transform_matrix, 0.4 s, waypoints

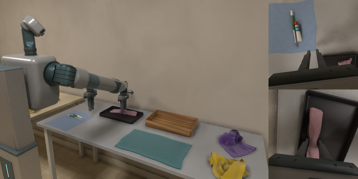R 790 -164 824, 0 0 -100, -100 -4 0, 42. L 596 55 875, 0 0 -100, 100 4 0, 25. Base. Camera -642 -1046 1532, 85 45 -28, 47 -88 1
right matrix: 0.039 -0.999 0.002 0.790 -0.999 -0.039 0.005 -0.164 -0.005 -0.002 -1.000 0.824; gripper: 0.042
left matrix: -0.043 0.999 -0.002 0.596 0.999 0.044 0.004 0.055 0.004 -0.002 -1.000 0.875; gripper: 0.025
base: 0.000 0.000 0.000

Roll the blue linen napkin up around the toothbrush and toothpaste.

right matrix: 0.038 -0.999 0.002 0.785 -0.999 -0.038 0.005 -0.164 -0.005 -0.002 -1.000 0.875
left matrix: -0.044 0.999 -0.003 0.596 0.999 0.044 0.005 0.119 0.005 -0.002 -1.000 0.874
